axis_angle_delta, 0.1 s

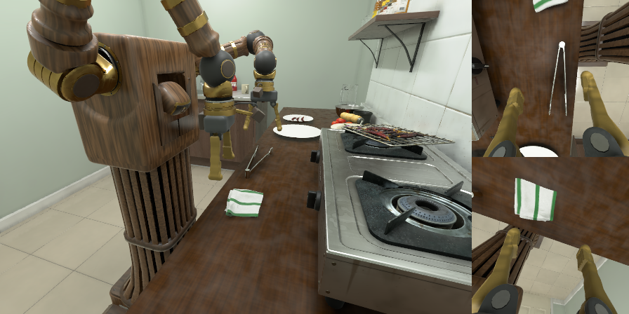R 360 -167 149, 1 1 -100, 11 -99 0, 100. L 391 129 162, 3 -15 -99, -97 -24 1, 100. Camera 548 -608 369, -30 87 -39, 95 32 -1

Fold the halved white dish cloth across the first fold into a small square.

right position: 0.0 -2.4 1.7; rotation: -0.68 0.73 0.03 0.5
left position: 0.0 0.0 0.0; rotation: 0.76 -0.65 0.06 0.1
